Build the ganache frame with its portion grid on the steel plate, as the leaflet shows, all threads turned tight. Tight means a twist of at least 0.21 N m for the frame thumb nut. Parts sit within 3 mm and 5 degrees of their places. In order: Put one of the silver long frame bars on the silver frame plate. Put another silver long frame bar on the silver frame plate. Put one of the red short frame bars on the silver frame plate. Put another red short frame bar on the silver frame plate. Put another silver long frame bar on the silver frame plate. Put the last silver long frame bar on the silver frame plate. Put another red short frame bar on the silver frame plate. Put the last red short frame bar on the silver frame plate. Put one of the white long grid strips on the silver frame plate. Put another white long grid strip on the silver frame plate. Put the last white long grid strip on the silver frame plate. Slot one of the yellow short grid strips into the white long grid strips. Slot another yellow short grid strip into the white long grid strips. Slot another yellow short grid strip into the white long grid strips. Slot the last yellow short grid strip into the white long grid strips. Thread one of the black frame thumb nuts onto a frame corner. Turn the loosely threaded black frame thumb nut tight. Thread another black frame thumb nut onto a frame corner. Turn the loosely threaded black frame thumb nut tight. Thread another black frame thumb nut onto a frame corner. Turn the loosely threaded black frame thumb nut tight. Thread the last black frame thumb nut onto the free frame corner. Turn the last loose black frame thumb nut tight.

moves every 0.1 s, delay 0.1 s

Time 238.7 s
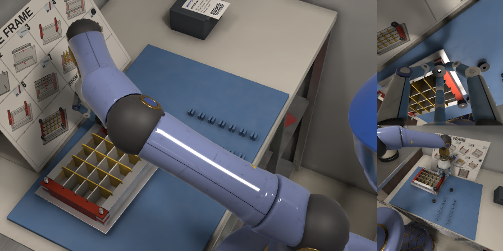C550 R443758466500600500598500479024t500477646i518509646m484509646e475678393

R500500500500535500500t500499500i501501500m499501500
Rt500498500i502501500m498501500
R500500500500502500500t500498500i503502500m498501500
Rt500497500i503502500m497501500
R500500500500496500500t500498500
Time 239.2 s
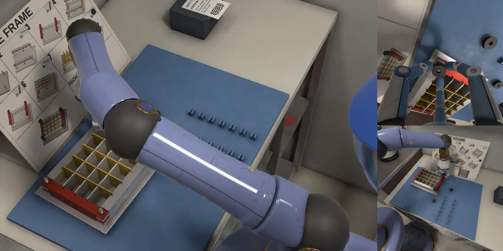C550 R443758466500600500586500449030t500475646i520510646m481511646e475679393

R498500501500475500500t500499500i502502500m496502500
R497500501500453500500e503496504
R498499500500443500500i502502501
R499499500500442500500
R500499500500441500500
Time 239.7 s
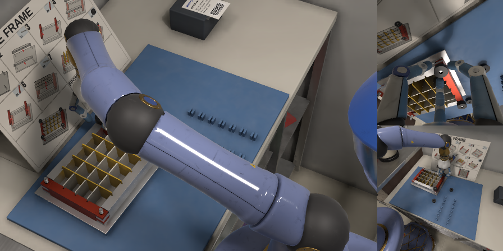C550 R442758466500600500597500524037t500473646i523513646m477513646e477676395

R500500500500440499500
R500499500500442499500m500501500e506493505
R500499500500442500500
R501499500499441500500
R501500500499441500500e507493506
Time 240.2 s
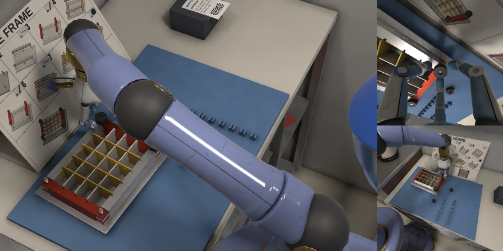C550 R442757466500600501534499594037t500473646i523513647m477513646e480672397

R500500500500441500500
R500500499500441500500
R501499500500442499500
R501499500500441500500
R500500500499442500500
